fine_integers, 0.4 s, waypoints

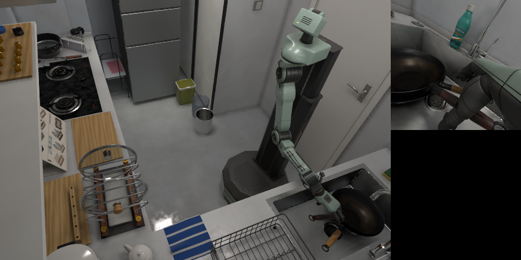R 159 621 782, -24 18 -96, -9 97 20, 115, tips 20 -13 147, 27 121 150, 5 126 150, -16 127 146. Base. Camera 1268 777 2198, -40 -55 -73, -84 54 6
15940,62063,78180,1693,-28954,-2840,11520,1950,-1334,14737,2669,12057,15045,501,12570,14976,-1617,12672,14573,0,0,0

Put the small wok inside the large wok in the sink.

18100,58517,89834,1789,-28826,-2780,11480,1958,-1327,14765,2687,12493,14882,507,12627,14961,-1610,12672,14576,-2,0,4
